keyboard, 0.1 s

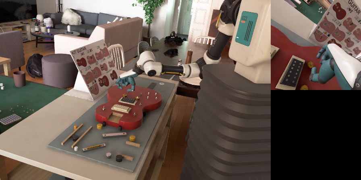R -11 517 1173, 0 100 0, -90 0 43, 19, tips 17 23 107, 17 71 107, 6 44 73, -10 40 65, -21 39 58. Base. Camera 604, 3 40 92, 100 -9 0

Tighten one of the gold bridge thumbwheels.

> r5 x1 index 0 -1 0 ring 0 0 1
